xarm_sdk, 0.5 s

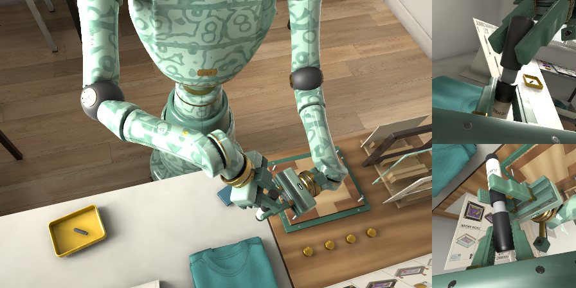R 569 94 235, 25 67 -70, -93 36 1, 24. L 569 76 170, 34 -94 -1, -94 -34 1, 24. Base. Camera 817 -126 945, -49 13 -86, 15 99 7
right.set_servo_cartesian([568.6, 93.8, 234.7, 179.5, 45.4, -111.2])
right.set_gripper_position(188)
left.set_servo_cartesian([568.5, 75.7, 170.4, 124.7, -89.5, -14.6])
left.set_gripper_position(185)
base.move(0.0, 0.0, 0.0)

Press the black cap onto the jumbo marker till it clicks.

right.set_servo_cartesian([567.2, 93.4, 232.5, 179.4, 45.2, -111.3])
right.set_gripper_position(112)
left.set_servo_cartesian([569.0, 75.8, 172.1, 107.1, -89.4, 3.1])
left.set_gripper_position(0)
base.move(0.2, 0.0, 0.0)
